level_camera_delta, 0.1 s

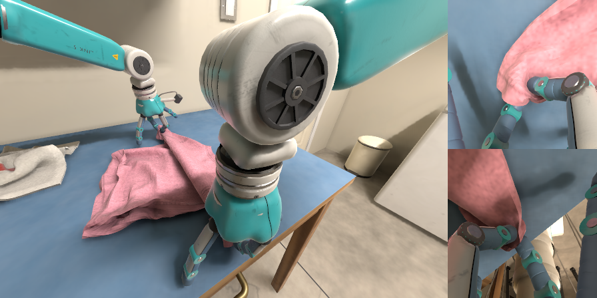R 22 228 112, 0 100 0, 52 0 -86, 0, tips 0 -15 121, 81 0 120, 0 -2 122, -76 0 122. L -231 219 489, -2 97 25, 87 14 -47, 2, tips 0 15 120, 88 0 115, 0 0 121, -82 0 118. Base. Head 3 32. Camera 254, 0 52 85, 100 0 0

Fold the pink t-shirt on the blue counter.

R500500500t500522485i504500497m500469468r500500500 L501501500497499499540t500512503i508500494m500469501r487500491 B500500500 E499500
